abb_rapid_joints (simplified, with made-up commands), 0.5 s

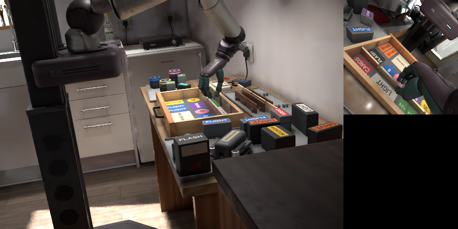R joints 17 76 46 75 138 -87 28, 484 57 833, 0 -3 -100, -99 -16 1, 12, tips 15 33 124, 20 60 125, 4 60 125, -13 61 121, -27 61 109. Torso joints 748. Base. Camera 68 -1181 1195, 19 93 -31, 97 -23 -10
MoveAbsJ [16.9,76.4,46.4,75.2,138.3,-87.1,27.8], v10, fine, tool0;
g_MoveTo 12.0;
Set_thumb [14.8,33.4,123.9];
Set_index [20.5,60.3,125.0];
Set_middle [3.8,60.5,124.9];
Set_ring [-12.7,61.0,121.3];
Set_little [-26.9,61.4,109.5];
Set_torso [748.1];
Set_base [0.0,0.0,0.0];

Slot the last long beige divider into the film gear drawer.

MoveAbsJ [12.9,73.2,44.6,77.4,117.8,-90.0,-4.4], v100, fine, tool0;
g_MoveTo 13.4;
Set_thumb [14.9,33.0,123.9];
Set_index [20.5,61.3,125.0];
Set_middle [3.8,60.6,124.9];
Set_little [-27.8,63.5,109.5];
Set_base [0.0,0.1,0.0];
